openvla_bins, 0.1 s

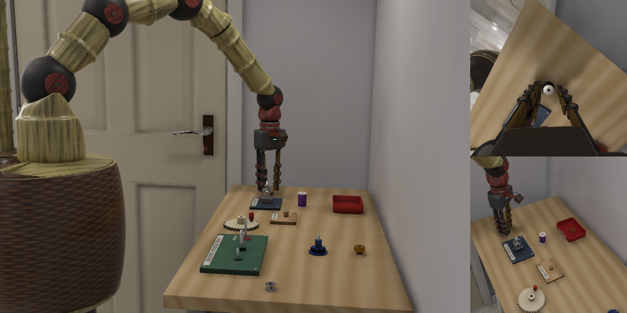R 109 91 1813, 1 98 18, 88 -9 47, 37. Base. Camera 453, 0 -98 -18

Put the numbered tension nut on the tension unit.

128 128 128 128 128 128 25 128 128 128
